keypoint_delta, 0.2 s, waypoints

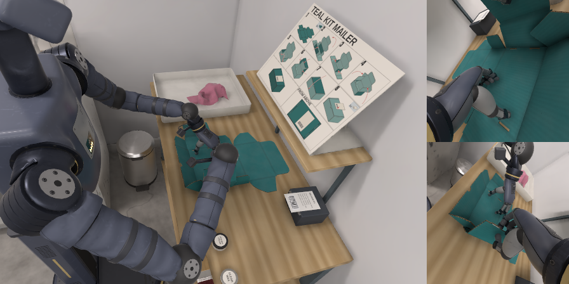R 88 794 589, 15 99 -7, -15 9 98, 0, tips 16 38 106, 20 51 109, 6 46 63, -10 43 56, -22 42 51. L 53 904 755, -1 100 -6, -91 1 41, 82, tips 15 4 124, 21 -92 126, 4 -94 123, -12 -95 122, -28 -94 107. Base. Camera 920, 6 73 68, 100 -9 0

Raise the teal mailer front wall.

R489504543504493470504498469t503512493i502487491m500500500r501499500l500500500 L499523501495496498488502503t500495501i500500500m500501502r500500500l501499499 B500500500
